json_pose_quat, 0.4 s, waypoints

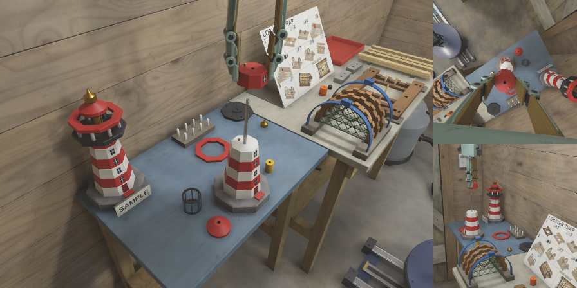R 722 569 375, 0 -1 -100, 66 75 0, 61. Camera 375 1061 664, 52 -57 -64, -74 -67 0
{"arm": {"position": [0.722, 0.569, 0.375], "rotation": [0.004, 0.352, 0.936, -0.003], "gripper": 0.061}}

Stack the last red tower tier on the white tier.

{"arm": {"position": [0.717, 0.584, 0.269], "rotation": [0.000, 0.381, 0.925, -0.001], "gripper": 0.040}}
